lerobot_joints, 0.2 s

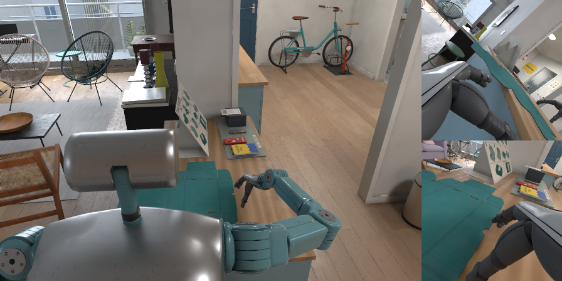R joints 57 53 -54 79 86 -42 14, 603 -282 891, 0 47 -88, 99 11 5, 96, tips 15 -12 123, 21 106 124, 4 106 125. L joints -21 28 -16 110 -15 17 121, 368 129 855, 35 -94 1, -94 -35 4, 96, tips 15 12 123, 21 -106 124, 4 -106 125. Torso joints 296. Base. Camera -402 -163 1737, 87 0 -50, -1 -100 -2
{"right_j1.pos": 57.0, "right_j2.pos": 52.8, "right_j3.pos": -54.4, "right_j4.pos": 79.4, "right_j5.pos": 85.5, "right_j6.pos": -41.9, "right_j7.pos": 13.7, "right_grip.pos": 100, "right_thumb_x.pos": 15.0, "right_thumb_y.pos": -12.0, "right_thumb_z.pos": 123.1, "right_index_x.pos": 21.2, "right_index_y.pos": 105.7, "right_index_z.pos": 124.2, "right_middle_x.pos": 4.1, "right_middle_y.pos": 106.3, "right_middle_z.pos": 125.3, "left_j1.pos": -21.4, "left_j2.pos": 27.6, "left_j3.pos": -15.9, "left_j4.pos": 110.4, "left_j5.pos": -15.0, "left_j6.pos": 17.4, "left_j7.pos": 121.1, "left_grip.pos": 100, "left_thumb_x.pos": 15.2, "left_thumb_y.pos": 12.0, "left_thumb_z.pos": 123.1, "left_index_x.pos": 21.2, "left_index_y.pos": -105.7, "left_index_z.pos": 124.2, "left_middle_x.pos": 4.1, "left_middle_y.pos": -106.2, "left_middle_z.pos": 125.3, "t1.pos": 296.4, "forward.pos": 0.0, "left.pos": 0.0, "turn_left.pos": 0.0}

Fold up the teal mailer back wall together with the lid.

{"right_j1.pos": 57.1, "right_j2.pos": 52.9, "right_j3.pos": -54.5, "right_j4.pos": 79.7, "right_j5.pos": 85.0, "right_j6.pos": -41.8, "right_j7.pos": 14.2, "right_grip.pos": 100, "right_thumb_x.pos": 15.0, "right_thumb_y.pos": -12.0, "right_thumb_z.pos": 123.1, "right_index_x.pos": 21.2, "right_index_y.pos": 105.6, "right_index_z.pos": 124.3, "right_middle_x.pos": 4.0, "right_middle_y.pos": 106.3, "right_middle_z.pos": 125.3, "left_j1.pos": -19.4, "left_j2.pos": 16.4, "left_j3.pos": -15.3, "left_j4.pos": 95.8, "left_j5.pos": -10.8, "left_j6.pos": 33.0, "left_j7.pos": 119.8, "left_grip.pos": 100, "left_thumb_x.pos": 15.2, "left_thumb_y.pos": 12.0, "left_thumb_z.pos": 123.1, "left_index_x.pos": 21.2, "left_index_y.pos": -105.7, "left_index_z.pos": 124.2, "left_middle_x.pos": 4.1, "left_middle_y.pos": -106.2, "left_middle_z.pos": 125.3, "t1.pos": 296.5, "forward.pos": 0.0, "left.pos": -0.2, "turn_left.pos": 0.0}
